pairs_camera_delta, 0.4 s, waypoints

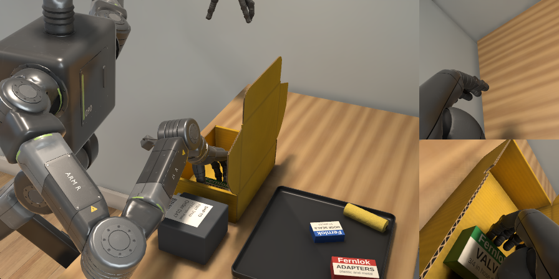R 12 116 1232, 23 89 40, 42 -46 78, 64, tips 15 7 124, 21 86 126, 4 86 125, -13 86 121, -28 88 109. L 56 -356 1489, -1 86 51, -98 -11 18, 96, tips 15 12 123, 21 -106 124, 4 -106 125, -13 -107 122, -28 -104 102. Base. Camera 753, 1 -86 -51

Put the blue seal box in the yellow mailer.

R: position x=-3 y=-72 z=-53 rotation rx=+0.5 ry=+0.0 rz=+0.5 grip=+1 thumb thumb_x=+0 thumb_y=+0 thumb_z=+0 index index_x=+0 index_y=+0 index_z=+0 middle middle_x=+0 middle_y=+0 middle_z=+0 ring ring_x=+0 ring_y=+0 ring_z=+0 little little_x=+0 little_y=+0 little_z=+0 | L: position x=+0 y=+0 z=+0 | base forward=+0 left=+0 turn_left=+0.0
